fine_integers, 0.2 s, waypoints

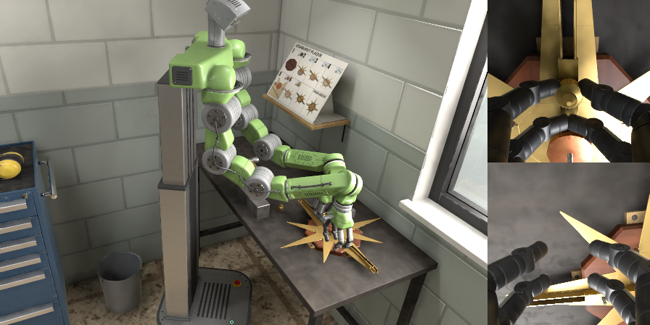R 520 -284 921, 0 0 -100, -43 90 0, 38, tips 19 -27 146, 18 27 147, -18 27 146, -18 -27 146. L 506 -67 874, 0 1 -100, 88 47 0, 14, tips 19 15 145, 18 -15 145, -18 -5 141, -18 4 141. Base. Camera 239 -1458 1864, -5 88 -48, 100 8 5
52024,-28362,92107,6979,-30599,10,3818,1859,-2706,14632,1842,2712,14669,-1842,2679,14643,-1842,-2680,14621,50629,-6717,87358,-16138,-26890,-67,1430,1886,1492,14506,1842,-1539,14497,-1842,-489,14095,-1842,445,14077,0,0,0

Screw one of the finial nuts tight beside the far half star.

52043,-28410,92078,6980,-30602,-10,3801,1858,-2673,14613,1842,2718,14625,-1842,2656,14650,-1842,-2715,14629,49933,-7321,87472,-22719,-21772,28,39,1790,-1748,12575,1842,2868,11434,-1842,2614,11900,-1842,-2614,11972,13,-5,-2
